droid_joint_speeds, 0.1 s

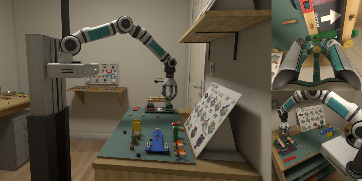R joints -23 61 70 0 49 -5, 671 256 979, 0 0 -100, 88 47 0, 19, tips 0 -18 145, 17 -5 145, 11 14 146, -11 14 146, -16 -5 145. Torso joints 861. Base. Camera 601 -1149 1245, -12 98 -15, 99 12 1

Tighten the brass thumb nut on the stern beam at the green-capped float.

[-0.01, -0.01, 0.00, 0.00, 0.01, 2.00, 0.97, 0.000, 0.000, 0.000, 0.000, 0.000, 0.000, 0.000, 0.000, 0.000, 0.000, 0.000, 0.000, 0.000, 0.000, 0.000, 0.000, 0.000, 0.000, 0.00]
